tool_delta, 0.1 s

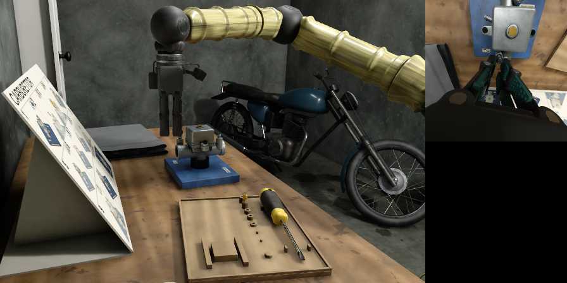R -97 225 871, -1 100 0, 11 0 -99, 13. Camera 1164, 0 28 96, 100 -1 0

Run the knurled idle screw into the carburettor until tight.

R501494499500500529506
